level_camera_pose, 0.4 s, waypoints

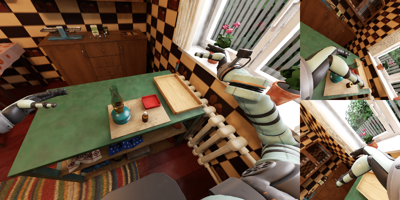R 217 150 404, -70 -1 71, 71 -5 70, 81, tips 13 -10 103, 18 89 104, 3 90 105. L -285 249 223, 93 3 37, 36 -29 -89, 81, tips 13 10 103, 18 -89 104, 3 -89 105. Base. Camera 1327, 4 74 67, 100 -5 0
R554537351430499571571495570081t500500500i500500500m500500500 L429562306593503537536471411081t500500500i500500500m500500500 B500500500

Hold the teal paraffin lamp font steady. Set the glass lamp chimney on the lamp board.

R551546354431504572572497569081 L431563308591513540541473413068t500489501i500511501m500512500
